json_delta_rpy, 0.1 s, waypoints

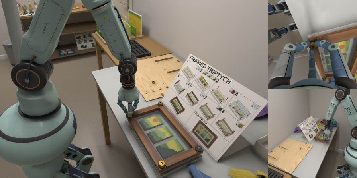R 311 -117 876, 0 0 -100, 69 -72 0, 15, tips 0 -15 146, 14 8 146, -14 7 146. Base. Camera 63 -712 1478, 34 73 -59, 91 -42 -1

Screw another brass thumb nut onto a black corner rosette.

{"arm": {"position": {"x": 0.7, "y": 0.5, "z": 0.1}, "rotation": {"roll": 0.0, "pitch": 0.0, "yaw": -39.5}, "grip": 0.00, "thumb": {"thumb_x": 0.0, "thumb_y": 11.2, "thumb_z": -5.8}, "index": {"index_x": -16.4, "index_y": -8.8, "index_z": -9.0}, "middle": {"middle_x": 15.3, "middle_y": -8.3, "middle_z": -8.9}}, "base": {"forward": 0.5, "left": 0.2, "turn_left": 0.0}}
